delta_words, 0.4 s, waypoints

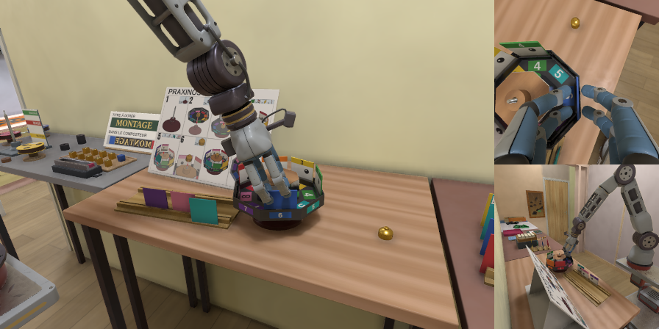R 44 264 516, 39 92 1, -4 2 -100, 14, tips 19 -15 147, 18 15 147, -18 16 146, -18 -15 147. Base. Camera 380, -2 37 93, 100 5 0

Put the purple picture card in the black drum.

R left 15 up 41 away 7 tipnear 4 ccw 8 open 1t500500500i500500500m500500500r500500500 B500500500
